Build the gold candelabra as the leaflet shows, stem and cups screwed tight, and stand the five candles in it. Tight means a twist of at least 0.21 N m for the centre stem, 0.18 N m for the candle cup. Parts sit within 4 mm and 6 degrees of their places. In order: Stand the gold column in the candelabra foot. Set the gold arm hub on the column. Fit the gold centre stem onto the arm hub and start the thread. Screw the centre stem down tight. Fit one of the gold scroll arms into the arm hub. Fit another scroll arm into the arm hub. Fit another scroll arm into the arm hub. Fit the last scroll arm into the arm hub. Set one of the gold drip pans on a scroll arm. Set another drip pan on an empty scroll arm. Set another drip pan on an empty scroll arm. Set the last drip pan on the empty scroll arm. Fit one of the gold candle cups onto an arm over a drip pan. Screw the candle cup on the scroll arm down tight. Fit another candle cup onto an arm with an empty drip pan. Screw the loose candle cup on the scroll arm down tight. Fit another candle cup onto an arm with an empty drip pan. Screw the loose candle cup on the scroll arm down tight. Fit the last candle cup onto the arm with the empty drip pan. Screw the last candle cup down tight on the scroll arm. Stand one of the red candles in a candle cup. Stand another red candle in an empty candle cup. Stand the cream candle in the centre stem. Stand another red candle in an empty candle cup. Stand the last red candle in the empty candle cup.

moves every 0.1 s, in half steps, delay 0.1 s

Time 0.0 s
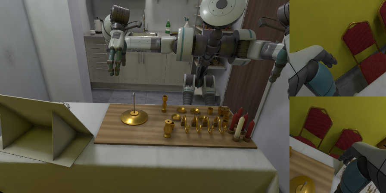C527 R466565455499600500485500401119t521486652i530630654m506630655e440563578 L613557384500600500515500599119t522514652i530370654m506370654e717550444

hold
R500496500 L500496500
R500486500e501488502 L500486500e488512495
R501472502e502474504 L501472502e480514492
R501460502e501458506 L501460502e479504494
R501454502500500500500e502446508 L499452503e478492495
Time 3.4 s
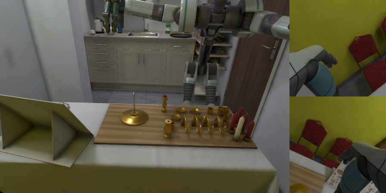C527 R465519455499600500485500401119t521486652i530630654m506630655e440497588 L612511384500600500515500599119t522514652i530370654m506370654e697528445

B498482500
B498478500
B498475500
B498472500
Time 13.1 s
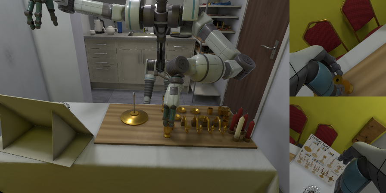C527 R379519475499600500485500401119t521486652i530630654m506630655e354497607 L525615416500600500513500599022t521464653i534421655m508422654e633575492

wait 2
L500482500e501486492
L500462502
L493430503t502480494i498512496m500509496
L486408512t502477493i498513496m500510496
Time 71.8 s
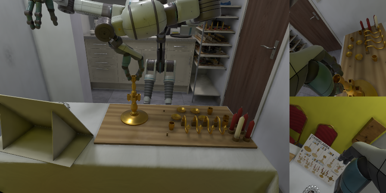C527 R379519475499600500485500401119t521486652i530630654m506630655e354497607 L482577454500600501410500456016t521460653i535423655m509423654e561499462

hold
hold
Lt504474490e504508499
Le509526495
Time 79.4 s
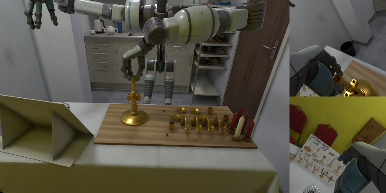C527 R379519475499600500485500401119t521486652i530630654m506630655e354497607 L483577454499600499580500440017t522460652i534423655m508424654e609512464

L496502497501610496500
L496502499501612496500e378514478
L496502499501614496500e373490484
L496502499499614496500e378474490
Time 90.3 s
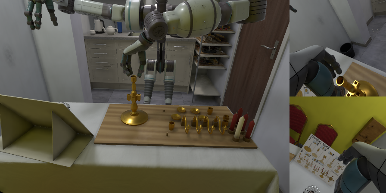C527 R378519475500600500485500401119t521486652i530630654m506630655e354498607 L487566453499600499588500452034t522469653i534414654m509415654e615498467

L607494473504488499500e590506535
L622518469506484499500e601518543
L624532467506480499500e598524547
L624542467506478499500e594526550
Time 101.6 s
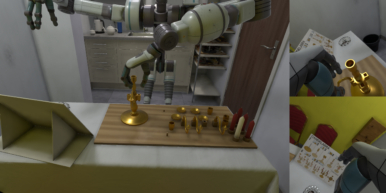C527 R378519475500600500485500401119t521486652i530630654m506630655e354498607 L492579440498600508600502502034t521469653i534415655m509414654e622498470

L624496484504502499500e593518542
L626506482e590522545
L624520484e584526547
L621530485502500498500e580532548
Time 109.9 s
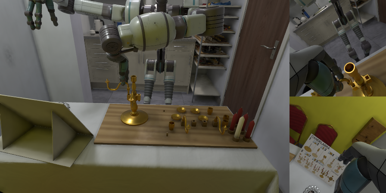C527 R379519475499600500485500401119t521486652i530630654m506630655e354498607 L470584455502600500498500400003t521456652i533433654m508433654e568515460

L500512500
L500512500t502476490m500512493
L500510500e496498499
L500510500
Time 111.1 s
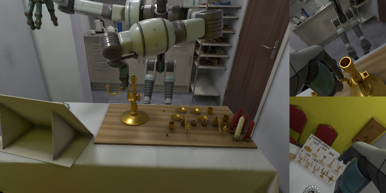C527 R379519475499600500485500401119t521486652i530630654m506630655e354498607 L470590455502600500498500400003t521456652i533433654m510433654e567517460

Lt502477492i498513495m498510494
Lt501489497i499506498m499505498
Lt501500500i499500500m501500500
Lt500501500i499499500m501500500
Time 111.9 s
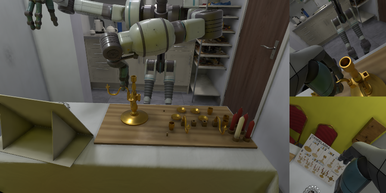C527 R379519475499600500485500401119t521486652i530630654m506630655e354498607 L470590455502600500498500400009t521459653i533430655m510430654e567517460

Lt501510500i500488500m500487500
Lt501511500i501487500m500486500
Li501490500m500490500
hold
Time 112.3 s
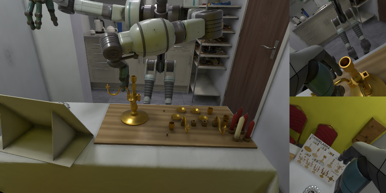C527 R379519475499600500485500401119t521486652i530630654m506630655e354498607 L470590455502600500498500400033t522470653i533417655m510416654e567517460

Lt500500501
hold
hold
Lt500499500
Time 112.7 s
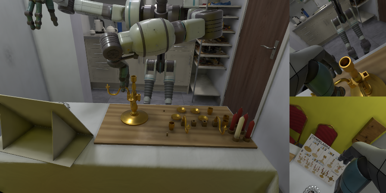C527 R379519475499600500485500401119t521486652i530630654m506630655e354498607 L470590455502600500498500400035t522470653i534415655m510415654e567517460

hold
L500488500
L500470500
L504438499500496500500e510464499
L510412497500492500500e520450499
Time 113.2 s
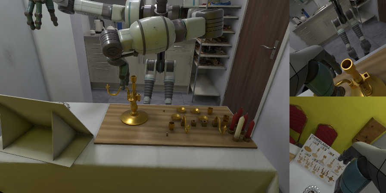C527 R379519475499600500485500401119t521486652i530630654m506630655e354498607 L470585455502600500499500400034t522470653i534415655m510415654e568515460

L532396488500478500500e553442500
L561402483502464500500e589452501
L591424469504450501500e626464506
L610462463506442501500e646484513
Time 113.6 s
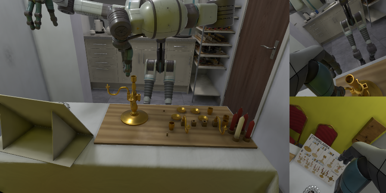C527 R378519475500600500485500401119t521486652i530630654m506630655e354498607 L481565452502600500521500402034t522470653i534415655m510415654e584504460

L617498460506438501500e654498522
L617520462506438499500e653508532
L612536464506438499500e644514539
L610546465504440499500e633520544
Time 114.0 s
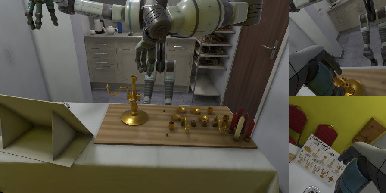C527 R379519475500600500485500401119t521486652i530630654m506630655e354498607 L504567445502600505560503420034t522470653i534415655m510415654e614504466

L606556467504440499500e624524548
L602562466504440499500e616520553
L600568468505438497500
L595576469505440497500
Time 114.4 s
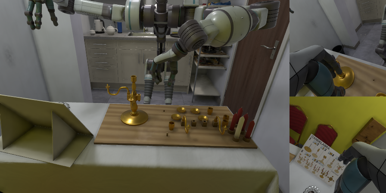C527 R379519475500600500485500401119t521486652i530630654m506630655e354498607 L524580438501600508588503452034t522470653i534415655m510415654e637509476

L591582471503440496500e583524553
L587590472503442494500e573520551
L578592477503450496500e556522543
L563592481500464498500e538528530
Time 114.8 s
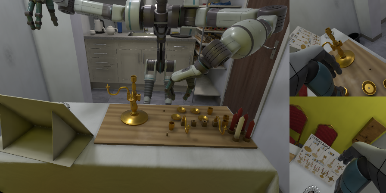C527 R379519475499600500485500401119t521486652i530630654m506630655e354498607 L542597433500599512600501490034t522470653i534415655m510415654e652514486

L544580486500480498500
L523562493
L507534495498498500500
hold
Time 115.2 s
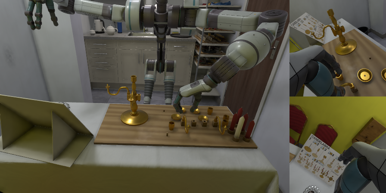C527 R379519475499600500485500401119t521486652i530630654m506630655e354498607 L548610431500599512600500499034t522470653i534415655m510415654e654519488

hold
hold
hold
L500512500t500497500i500502500m499502500
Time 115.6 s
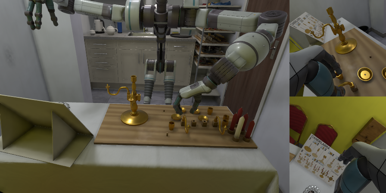C527 R379519475499600500485500401119t521486652i530630654m506630655e354498607 L548610431500599512600500500034t522470653i534415655m510415654e654519488

L500524500502502500500t500494500i500505500m499505500
L500536500502504500500i500505500
L500536500t500495500i500505500m500505500e489512492
L500530500t500496500i500505500m500505500
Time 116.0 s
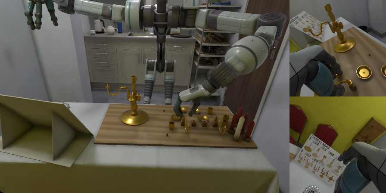C527 R379519475499600500485500401119t521486652i530630654m506630655e354498607 L548616431500599513600500498023t522464653i534420655m509420654e653522487

L500520500t500496500i500505500m500505500
Lt500496500i500505500m500505500
Lt499495500i500505500m500505500
Lt499495500i500505500m500505500
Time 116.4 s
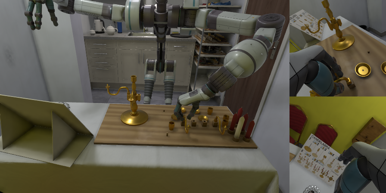C527 R379519475499600500485500401119t521486652i530630654m506630655e354498607 L548619431500599512600500498012t522459653i534427655m509426654e652523487

Lt500495500i500506500m500505500
Lt500495500i500506500m500505500
Lt501495499i499503499m500502499
Lt502484494i498507496m500506496
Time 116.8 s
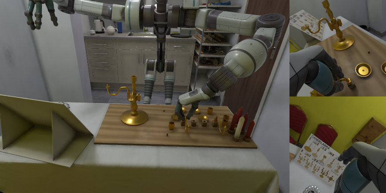C527 R379519475499600500485500401119t521486652i530630654m506630655e354498607 L547619431500599512600501498005t521456654i534430656m509430655e652523487

Lt503474490i497511495m499510494
Lt503473488i497514494m499512493
L500500500t503473489m499513494
hold
L500490500
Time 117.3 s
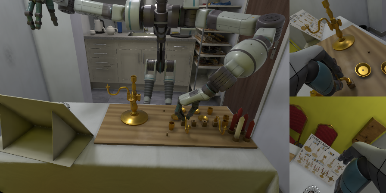C527 R379519475499600500485500401119t521486652i530630654m506630655e354498607 L548619431500599512600501498003t521453653i533430655m509430654e652523487

L500474498
L496448497500498498500
L492422501500492498500e509458505
L479410507498480498500e516442512
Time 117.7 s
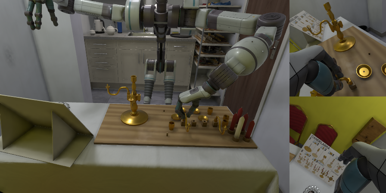C527 R379519475499600500485500401119t521486652i530630654m506630655e354498607 L547612431500599513600500499003t521453653i533430654m510430654e654519488

L464416513496462497500e516432514
L454432522496450497500e508430511
L452450523496448497500e499428506
L452460523496450499500e493426503
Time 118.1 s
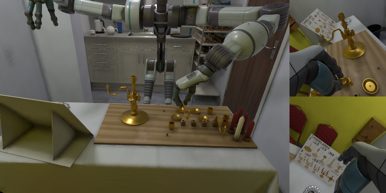C527 R379519475499600500485500401119t521486652i530630654m506630655e354498607 L540597434499599511597498526003t521453653i533430654m510430654e655505490

L454466522496454499500e486438498
L456470522498456500500e489464494
Re500500500 L454472524498456500500e491496493
Re500500498 L450474525498454500500e490518488
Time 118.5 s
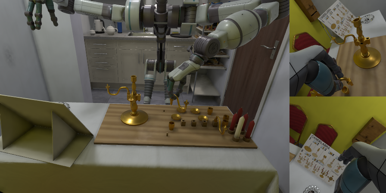C527 R379519475499600500485500401119t521486652i530630654m506630655e354498607 L530590438497600508581497558003t521453653i533430654m510430654e653497489

L448474527498450500500
L444472526498446500500
L439472528498444500500
L437474529498442502500
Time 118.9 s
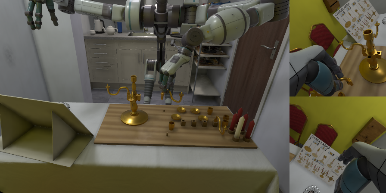C527 R379519475499600500485500401119t521486652i530630654m506630655e354498607 L521585443495600506559498580003t521453653i533430654m510430654e647499483

L437476529498442502500e419494448
Re500500500 L437478531498442500500e403486444
L435480533498446498500e387482443
L429476532498454500500e384484449
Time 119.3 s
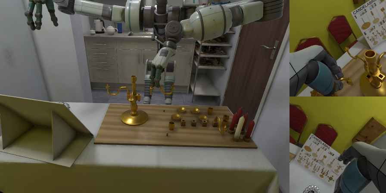C527 R379519475499600500485500401119t521486652i530630654m506630655e354497607 L508581449491600503523500597003t521453653i533430654m510430654e629497473

L434498535502466498500e391494456
L452510525502480498500
L472510512500490498500
L491514505
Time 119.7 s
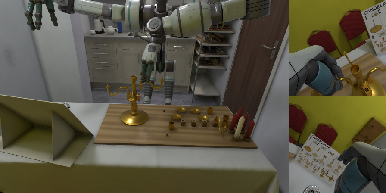C527 R378520475499600500485500401119t521486652i530630654m506630655e354497607 L496580454491600501502499600003t521453653i533430654m510430654e613497467

hold
hold
hold
hold
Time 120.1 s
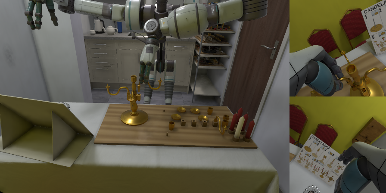C527 R379519475499600500485500401119t521486652i530630654m506630655e354497607 L496581454491600501502499600003t521453653i533430654m510430654e612498467

L500502500
L502504500
L502508500498500500500
L502508500
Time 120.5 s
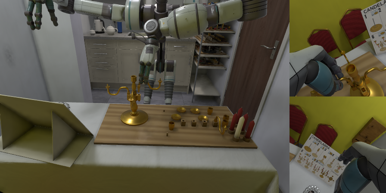C527 R379519475499600500485500401119t521486652i530630654m506630655e354498607 L496581454491600500502500600003t521453653i533430654m510430654e612498466

L500508500
L500508500t503474490m498514493
L500508500
L500508500
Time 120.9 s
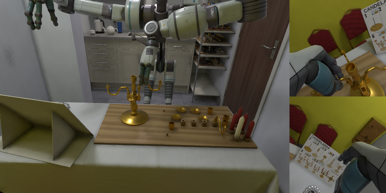C527 R379519475499600500485500401119t521486652i530630654m506630655e354498607 L496583454492600500502500600003t521454653i533430654m509430654e612500466

L500510500
L500512500
L500512500
L500512500e492500499
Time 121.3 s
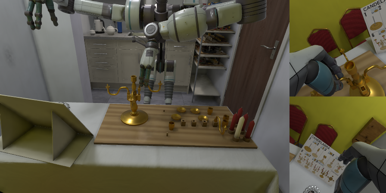C527 R379519475499600500485500401119t521486652i530630654m506630655e354498607 L496585454492600500502500600003t521454653i533430654m509430654e612501466

L500512500
L500510500
L500510500
L500512500
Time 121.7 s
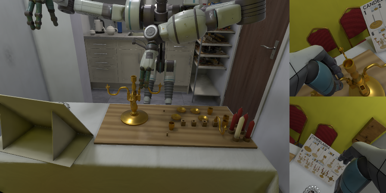C527 R379519475499600500485500401119t521486652i530630654m506630655e354498607 L496588454492600500502500600003t521454653i533430654m509430654e611502466

L500512500
L500512500
L500510500
hold
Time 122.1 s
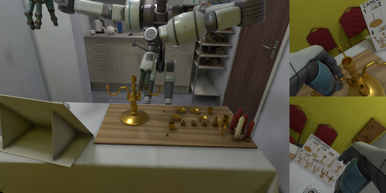C527 R379519475499600500485500401119t521486652i530630654m506630655e354498607 L496590454491600500502500600003t521454653i533430654m509430654e611504465

L500504500i498513495
hold
hold
hold
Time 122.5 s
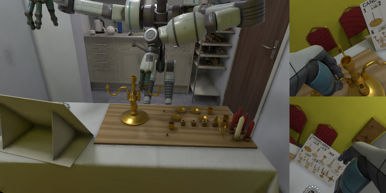C527 R379519475499600500485500401119t521486652i530630654m506630655e354498607 L496590454492600500502500600004t521454653i534430655m509430654e611504465

Lt501485495i499507498m499507497
Lt500499500i500501500m500501500
Lt500501500i500499500m500499500
hold
Lt500500499i500499499m500499499
Lt500500499i500499500
Lt500504500i500495500m500496500
